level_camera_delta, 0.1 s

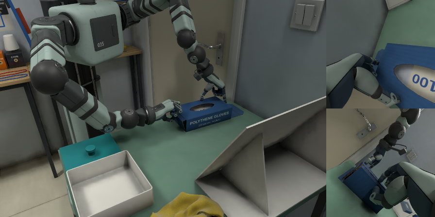R 41 469 795, 67 67 31, 61 -74 29, 6, tips 15 24 91, 15 50 92, 6 36 61, -8 34 55. L 189 460 891, -13 99 1, -99 -13 0, 59, tips 13 8 102, 13 -89 104, 5 -37 63, -8 -33 56. Base. Camera 516, -2 48 88, 100 4 0

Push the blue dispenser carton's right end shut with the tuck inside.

R505498502500500500507t499494500i499507500m500500500r500500499 L500504500500500499497t503498501i500500500m500500500r500500500 B500500500
